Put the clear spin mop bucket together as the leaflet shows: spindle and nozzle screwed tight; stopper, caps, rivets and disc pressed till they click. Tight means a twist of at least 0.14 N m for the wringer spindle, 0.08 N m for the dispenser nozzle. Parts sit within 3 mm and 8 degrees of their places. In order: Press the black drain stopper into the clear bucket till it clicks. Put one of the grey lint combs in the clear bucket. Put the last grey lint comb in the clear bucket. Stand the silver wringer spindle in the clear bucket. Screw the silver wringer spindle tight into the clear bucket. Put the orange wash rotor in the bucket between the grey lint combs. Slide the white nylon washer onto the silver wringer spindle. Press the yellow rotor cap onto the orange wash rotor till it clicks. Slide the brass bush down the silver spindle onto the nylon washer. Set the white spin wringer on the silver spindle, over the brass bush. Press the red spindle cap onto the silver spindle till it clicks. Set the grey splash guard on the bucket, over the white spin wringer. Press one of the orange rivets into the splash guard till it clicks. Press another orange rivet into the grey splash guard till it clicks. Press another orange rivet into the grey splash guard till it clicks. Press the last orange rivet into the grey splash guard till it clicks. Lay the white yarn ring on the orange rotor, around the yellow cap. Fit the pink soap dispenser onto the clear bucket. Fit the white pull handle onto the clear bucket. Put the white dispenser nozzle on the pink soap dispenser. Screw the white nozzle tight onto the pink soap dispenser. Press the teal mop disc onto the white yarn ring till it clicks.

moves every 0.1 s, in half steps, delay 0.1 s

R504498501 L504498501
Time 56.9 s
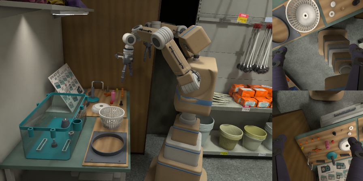C522 R532581629500600500468500405126t500426646i500574647e589526629 L497595545500600500532500595126t500575646i500426647e542527509

B499501498
B498504491
B495508482
B493511474
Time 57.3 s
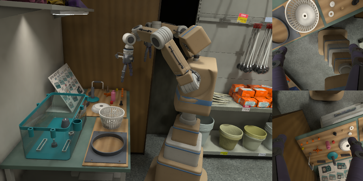C522 R533581629500600500467500406126t500426646i500574647e590526628 L497595545500600500533500594126t500575646i500426647e541527509

B491515466
B488519457
L501498498 B486523448
B485526441
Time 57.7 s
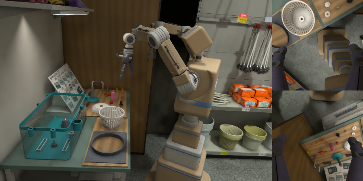C522 R542581630500600500456500410126t500426646i500574647e597526624 L497595551500600500544500590126t500575646i500426647e537527510

B483529434
B482531431
B481533426
B480535420
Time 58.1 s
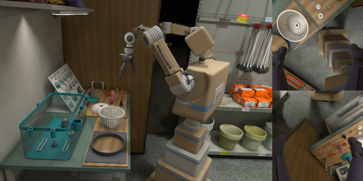C522 R557581629500600500440500420126t500426646i500574647e610526612 L498595560500600500560500580126t500575646i500426647e530527512

B479536418
B478538416
B478538415
B479537417
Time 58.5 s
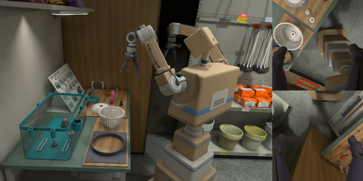C522 R576581623500600500422500437126t500426646i500574647e623526595 L501595571500600500578500563126t500575646i500426647e521527516

B479537418
B480536419
B481535422
B481534425
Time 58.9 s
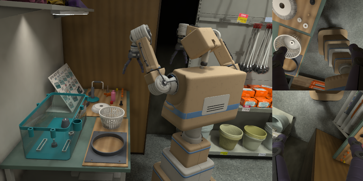C522 R593581614500600500409500458126t500426646i500574647e631526575 L508595581500600500591500542126t500575646i500426647e514527523

B482531432
B483528437
B485525442
B488521452
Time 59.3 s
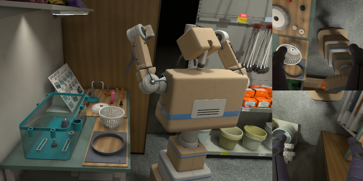C522 R604581602500600500403500476126t500426646i500574647e634526556 L514595587500600500597500524126t500575646i500426647e509527530

B489519458
B491514467
B493511475
B496507485
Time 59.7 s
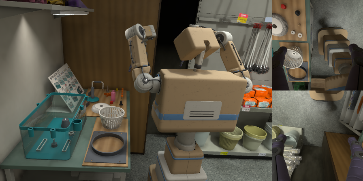C522 R609581595500600500401500488126t500426646i500574647e634526545 L518596590500600500599500512126t500575646i500426647e507527535

hold
hold
hold
hold
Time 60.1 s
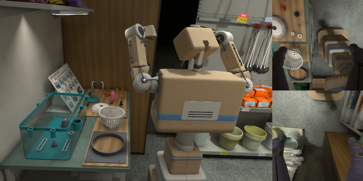C522 R610581594500600500401500490126t500426646i500574647e634526542 L519596591500600500599500510126t500575646i500426647e506527536

hold
hold
hold
Lt500495500i500506500
Lt500488500i500512500
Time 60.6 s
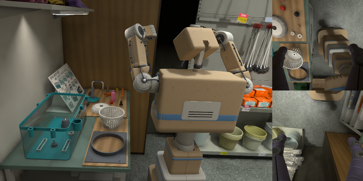C522 R610581594500600500401500489126t500426646i500574647e634526542 L519595591500600500599500510126t500575646i500426647e506527535

Lt500488500i500512500
Lt500490500i500511500
Lt500493500i500511500
Lt500495500i500511500
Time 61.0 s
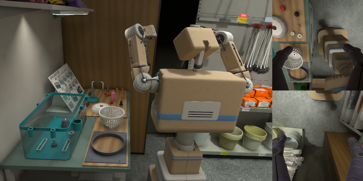C522 R610581594500600500401500489126t500426646i500574647e634526542 L519595591500600500599500510105t500561646i500440647e506527535

Lt500495500i500511500
Lt500494500i500511500
Lt500493500i500511500
Lt500492500i500511500
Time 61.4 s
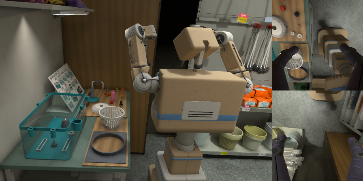C522 R610581594500600500401500489126t500426646i500574647e634526542 L519595591500600500599500510087t500555646i500451647e506527535

Lt500492500i500512500
Lt500492500i500512500
Lt500492500i500512500
Lt500492500i500506500
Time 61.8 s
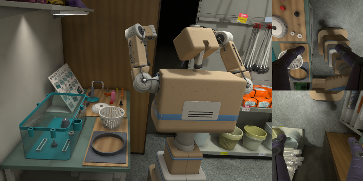C522 R610581594500600500401500489126t500426646i500574647e634526542 L519595591500600500599500510061t500544646i500466647e506527535

Lt500489500i500506500
Lt500488500
Lt500495499i500502499
Lt500490497i500516495
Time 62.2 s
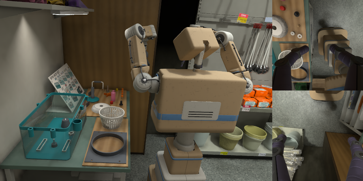C522 R610581594500600500401500489126t500426646i500574647e634526542 L519595591500600500599500510041t500532647i500475647e506527535

Lt500495500i500501500
Lt500490498i500513496
Lt500500501i500493502
hold
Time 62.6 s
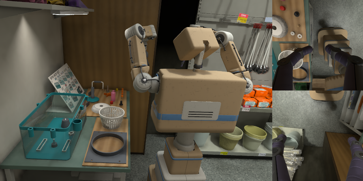C522 R610581594500600500401500489126t500426646i500574647e634526542 L519595591500600500599500510024t500523645i500482645e506527535

hold
hold
hold
R505498494 L504496495
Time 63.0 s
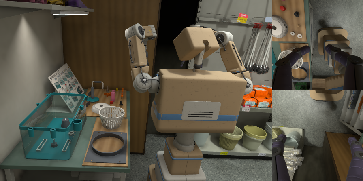C522 R610581594500600500401500489126t500426646i500574647e634526542 L519595591500600500599500510031t500524646i500476646e506527535

hold
L504496495
hold
R503498497
hold
R503490497e503492500 L501488496e503492503
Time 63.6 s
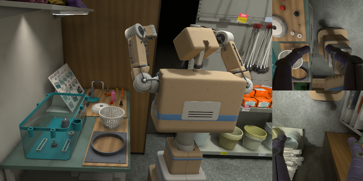C522 R611581594500600500401500489126t500426646i500574647e635526542 L519595591500600500599500510032t500524646i500476647e506527535

R504474495e508474496 L501474496e506476499
R504456495e507458495 L504456495e508462499
R503446497e501454496 L503446497e514454499
R503444497e498456496 L501444498e516452500
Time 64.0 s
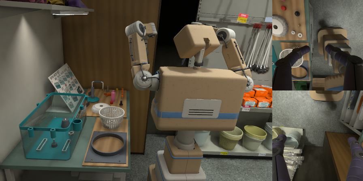C522 R611575594500600500401500490126t500426646i500574647e636520541 L519590590500600500599500510032t500524646i500476647e507522534

R501452498e500458500 L501452498e510456500
R501456498e502460501 L501454498e507458501
R501456498e500460503 L503456497e507458501
R503464497e505460507 L503464497e500460503
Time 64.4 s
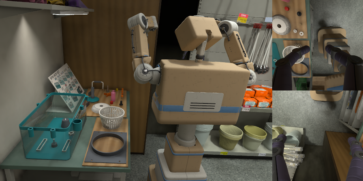C522 R611565594500600500401500490126t500426646i500574647e636510539 L519580590500600500599500510032t500524646i500476647e509512533

R503482497e510470510 L503480497e495472503
hold
hold
hold
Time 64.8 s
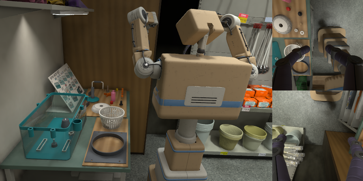C522 R611561594500600500401500489126t500426646i500574647e638504540 L519575590500600500599500510032t500524646i500476647e508506533

hold
hold
L504498498
L509506502
L519520508
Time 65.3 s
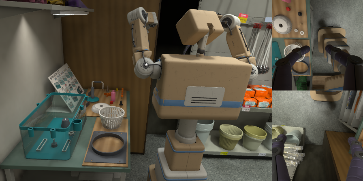C522 R611561594500600500401500489126t500426646i500574647e638504540 L519575590500600500599500510032t500524646i500476647e508506533

L531536515502500501500
L546548522
L562560525504500498500e508542550
L576572527505498494500e506554556
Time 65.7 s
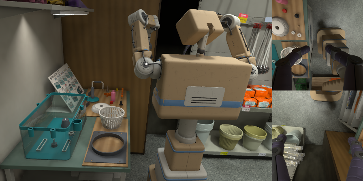C522 R610561594500600500401500489126t500426646i500574647e638504540 L525583594499600500599501511032t500524646i500476647e509510538

L592582524506494489500e506562559
L610588520506492484500e508574563
L626586513506488477500e506584562
L639582508507480469500e507596558
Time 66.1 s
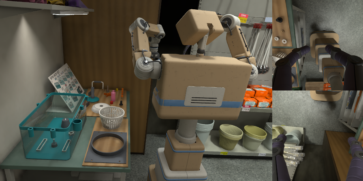C522 R611560594500600500401500489126t500426646i500574647e638504540 L544600600506600503599494514032t500524646i500476647e511522551

L651576499503472461500e505608553
L653560496500464453500e506616546
L650544494495454449500e504622537
L635528497488444446500e505626525
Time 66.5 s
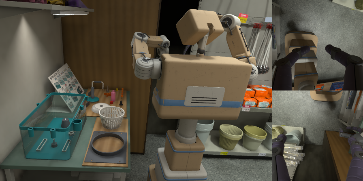C522 R611560594500600500401500489126t500426646i500574647e638504540 L576616602530595508590469532032t500524646i500476647e513543562

L620512505480434442500e504630514
L595502516475424443500e506634502
L565502528466418444500e503634490
L534508538461414447500e502630478
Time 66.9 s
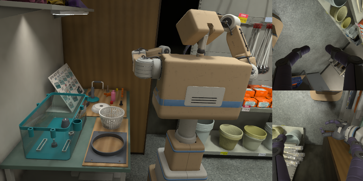C522 R611560594500600500401500489126t500426646i500574647e638504540 L602620604558579518548449571032t500524646i500476647e515569565

L503518547454412452500e503622468
L476532548450412457500e505614460
L456548544450414464500e505602453
L440564536450418469500e503592449
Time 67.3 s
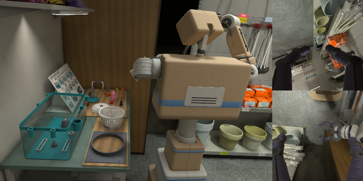C522 R611560594500600500401500489126t500426646i500574647e637504540 L604624614567565535478472594032t500524646i500476647e516595559

L427576526451422475500e505582447
L425580513456430482500e505568450
L428578503459438484500e505556453
L437568495465450489500e505544460
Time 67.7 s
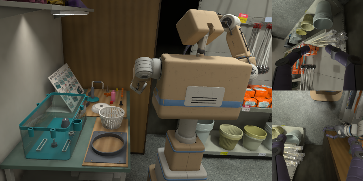C522 R611560594500600500401500489126t500426646i500574647e638504540 L589639620557568546429512570032t500524646i500476647e517612548

L451556491474460494500e504532470
L462544490480470496500e502522478
L478524492488482498500e502512488
L491508495
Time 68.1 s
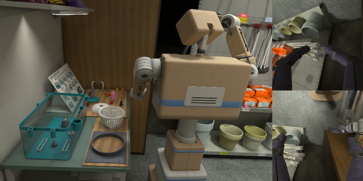C522 R611561594500600500401500489126t500426646i500574647e637504540 L578652619548574547414530541032t500524646i500476647e517620541

hold
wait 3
L500496497
hold
hold
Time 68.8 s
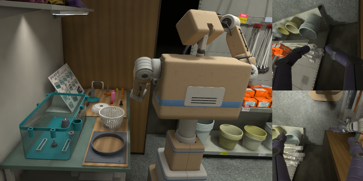C522 R611560594500600500401500489126t500426646i500574647e637504540 L577654618546575547413530538032t500524646i500476647e518620540

hold
L500494500500498500500
L494484513499492494500
L485466537499480486500
L471446564499464473500
L452424590498448462500
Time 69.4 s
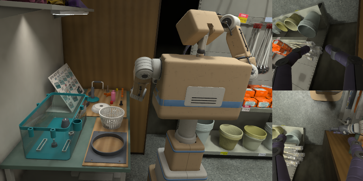C522 R611560594500600500401500489126t500426646i500574647e637504540 L575650622546573550412535531032t500524646i500476647e518619542

L429402612496432448500e505476522
L401386623496420435500e508474525
L369376628495410421500e506470528
R501498496 L340380619494406410500e504466529
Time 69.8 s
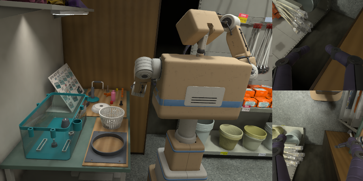C522 R611560594500600500401500489126t500426646i500574647e638504540 L560631646543558569425566491032t500524646i500476647e518615546

L310390605493400398500e506462531
L293416581492396387500e504462529
L295452551490398380500e507462526
L304492525488400376500e510458526
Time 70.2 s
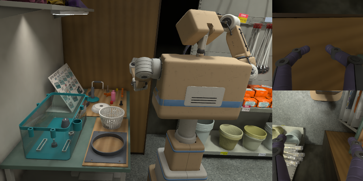C522 R610560594500600500401500489126t500426646i500574647e637504540 L521609669521539590508591459032t500524646i500476647e519607553

L332534499485406374500e511458525
L370570481480410373500e512456523
L423592468479424384500e509460520
L464592462479440397500e502464517
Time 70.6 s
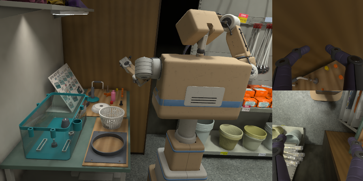C522 R610560594500600500401500489126t500426646i500574647e637504540 L484615670495542591593535488032t500524646i500476647e521598558

L496580463480456411500e496468515
L521568468482468421500e493470512
L537552474485476433500e493472512
L545540480487482440500e491476508
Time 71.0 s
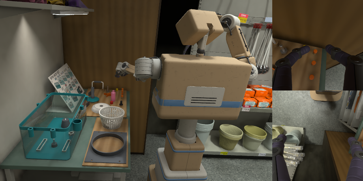C522 R610560594500600500401500489126t500426646i500574647e637504540 L481634664500556583592469521032t500524646i500476647e522592560

L548528485489488450500e489482507
L540516489492492462500e489486504
L532508490493494474500e492490504
L518500494496498486500
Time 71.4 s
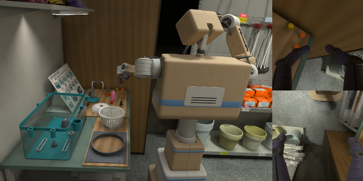C522 R610560594500600500401500489126t500426646i500574647e637504540 L491641661513559580572439533032t500524646i500476647e522588562

hold
L503496497500500500500
hold
hold
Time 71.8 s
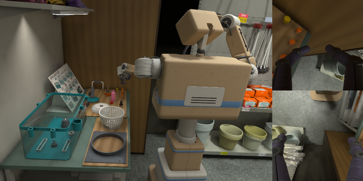C522 R610560594500600500401500489126t500426646i500574647e637504540 L493642661516559579567435535032t500524646i500476647e521587562

hold
hold
L502496494
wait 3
Le489490504
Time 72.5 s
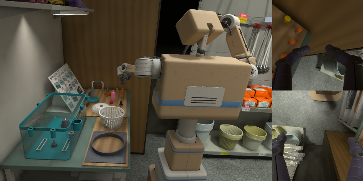C522 R610560594500600500401500489126t500426646i500574647e637504540 L493642660516559579568435535032t500524646i500476647e522588562

Le484476507
Le478470508
Le476468507
Le475472505
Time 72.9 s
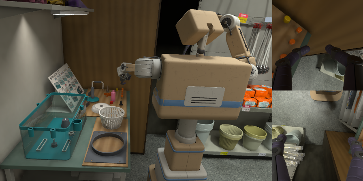C522 R610560594500600500401500489126t500426646i500574647e637504540 L493642660516559579568435535032t500524646i500476647e520584563

Le473474504
Le469474503
L501496480492494501500
L497496456479482501500e533464507
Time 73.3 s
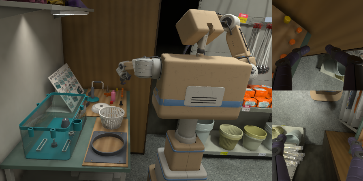C522 R610560594500600500401500490126t500426646i500574647e638504540 L493642661516559579568435535032t500524646i500476647e516578564

L496504429466470500500
L494512407454458499500
L491518397450454498500
L487522393447452495500
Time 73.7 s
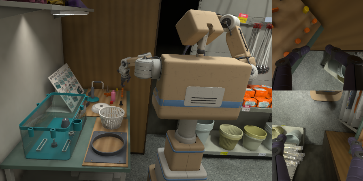C522 R611560594500600500401500489126t500426646i500574647e637504540 L491644647502575566558445560032t500524646i500476647e528570565

L485524392446450490500
L484522394447450485500
L482524392447450482500
L483522398450452482500
